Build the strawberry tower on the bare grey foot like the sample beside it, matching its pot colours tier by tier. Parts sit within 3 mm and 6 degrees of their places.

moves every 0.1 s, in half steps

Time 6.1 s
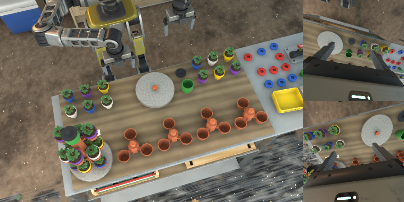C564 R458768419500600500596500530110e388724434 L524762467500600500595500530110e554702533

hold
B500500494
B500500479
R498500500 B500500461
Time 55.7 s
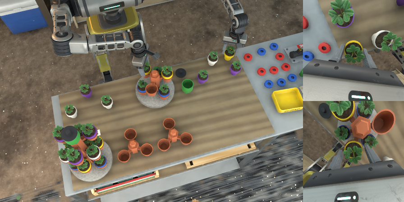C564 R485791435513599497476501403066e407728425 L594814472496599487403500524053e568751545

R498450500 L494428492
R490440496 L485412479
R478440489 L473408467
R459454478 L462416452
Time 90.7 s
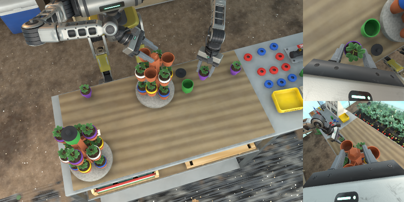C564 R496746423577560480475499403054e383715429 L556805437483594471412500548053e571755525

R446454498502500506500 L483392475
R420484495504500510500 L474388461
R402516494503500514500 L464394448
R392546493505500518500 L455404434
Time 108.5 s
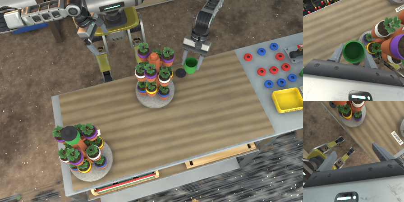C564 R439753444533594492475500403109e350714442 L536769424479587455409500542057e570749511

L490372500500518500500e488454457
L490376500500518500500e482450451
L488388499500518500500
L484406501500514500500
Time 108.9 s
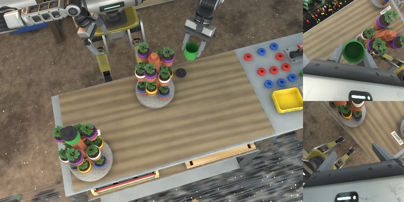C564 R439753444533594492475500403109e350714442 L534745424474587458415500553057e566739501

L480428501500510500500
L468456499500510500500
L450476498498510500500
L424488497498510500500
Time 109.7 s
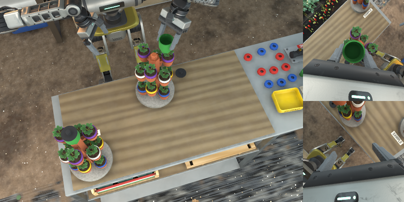C564 R439753444533594492475500403109e350714442 L507730423467587463426501567057e557730486

L432520497500504502500
L462524498
L484522499
L496512500
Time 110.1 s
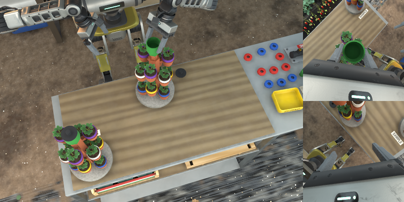C564 R439753444533594492475500403109e350714442 L495735423465587464428500569057e555731483

L500504500
L500500500
hold
L500500500
L502504498e502496504
L504510498
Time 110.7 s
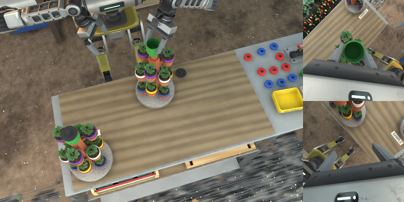C564 R439753444533594492475500403109e350714442 L494735423465586464428500569057e555731483

L502516500
L500520500
L500520500
L500520500
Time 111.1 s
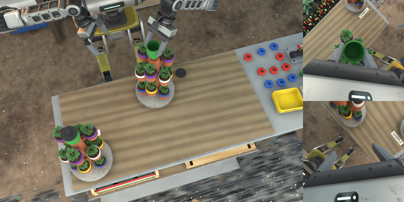C564 R439753444533594492475500403109e350714442 L495739423465586464428500569057e556733484

L500520500
L500518500
L500514500
L500510500
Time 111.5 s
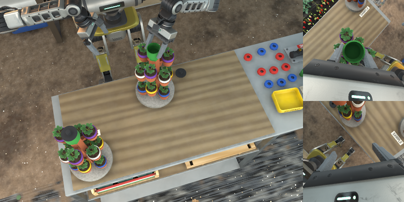C564 R439753444533594492475500403109e350714442 L495743423465586464428500569057e557735485

hold
hold
L500502500500500500513
hold
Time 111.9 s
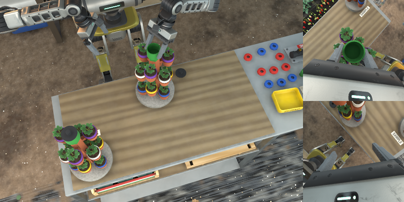C564 R439753444533594492475500403109e350714442 L495744423465586464428500569070e557735485

hold
hold
L500494500
L500484500500502500500
L502472502
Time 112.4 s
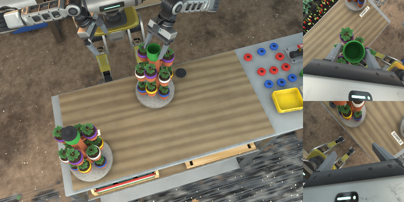C564 R439753444533594492475500403109e350714442 L495742423465586464428500569070e557735485

L506464504
L515470513
L531488525
L550510538500498500500
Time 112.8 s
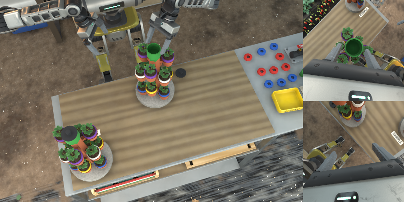C564 R439753444533594492475500403109e350714442 L498737425465586464428500570070e558733487

L568528551500494500500
L579542561498492502500
L587554568498490502500
L585564566498490502500
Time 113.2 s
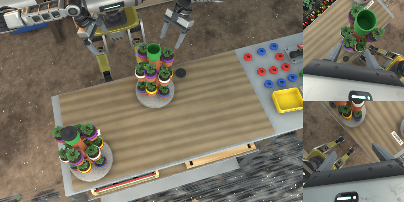C564 R439753444533594492475500403109e350714442 L512744436466586461425500566070e568741506

L579574561498490504500
L562584549498490504464
L541594530498490502500
L521606513498490500500
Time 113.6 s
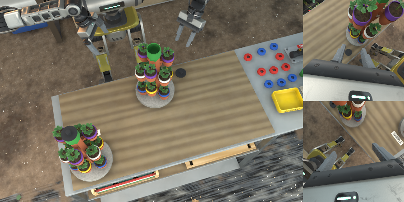C564 R439753444533594492475500403109e350714442 L528763448467584456420500560034e571749532

L512618505498490502500
L506626502496490502500
L504628500496488502500
L502622500496490502500
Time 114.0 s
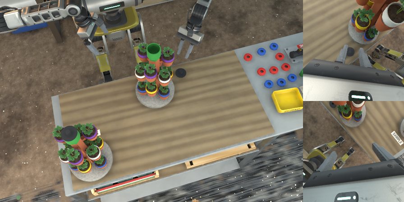C564 R439753444533594492475500403109e350714442 L529789449470582452415500553034e569749543

L500614500498492502500
L502600500498494502500
L500582498498496500500
L500558500
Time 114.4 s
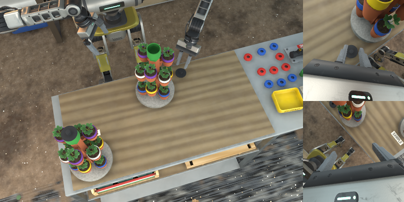C564 R439753444533594492475500403109e350714442 L530809449471581449413500550034e569751543

L500538500500498500500
L500520500
L500508500
hold
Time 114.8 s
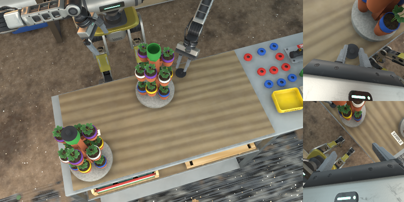C564 R439753444533594492475500403109e350714442 L529817449472581449413500549034e569752542

hold
hold
L504498500500500500536
L506500500
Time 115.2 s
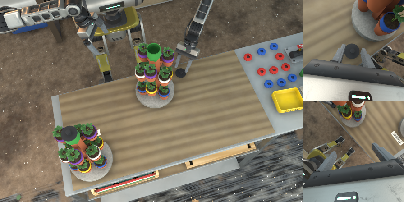C564 R439753444533594492475500403109e350714442 L530816449472581449413500549063e569752542

L504508500
L502520500500500500464
L500528500
L500528500
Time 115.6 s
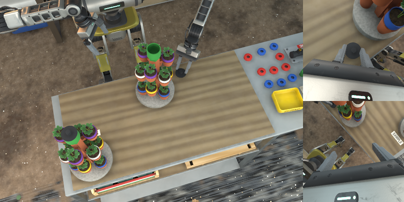C564 R439753444533594492475500403109e350714442 L530821449472581449413500549034e569752541

L498522500
L500516500
hold
L500502500500500502478
